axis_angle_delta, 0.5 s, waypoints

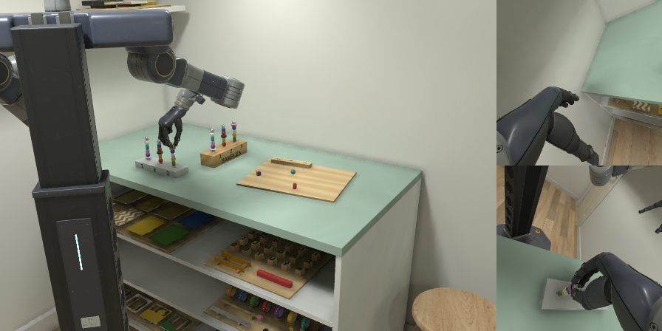R 473 -249 122, 0 -1 -100, -37 93 -1, 7, tips 15 36 124, 24 57 125, 6 59 125, -10 41 59, -21 40 54. L 495 182 246, 0 0 -100, -100 0 0, 96, tips 15 12 123, 21 -106 124, 4 -106 125, -13 -107 122, -28 -104 102. Base. Camera -1255 -245 683, 92 -15 -36, -17 -98 -2

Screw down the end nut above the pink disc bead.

right position: -0.2 0.0 -0.1; rotation: 0.01 -0.01 -1.00 58.7; gripper: 0.0; thumb: 0.2 1.2 -0.3; index: -0.1 -0.6 -0.2; middle: 0.0 -0.5 -0.2; ring: -0.1 0.2 -0.3; little: 0.0 0.2 -0.3
left position: 0.0 0.0 0.0
base: 0.0 0.0 0.0
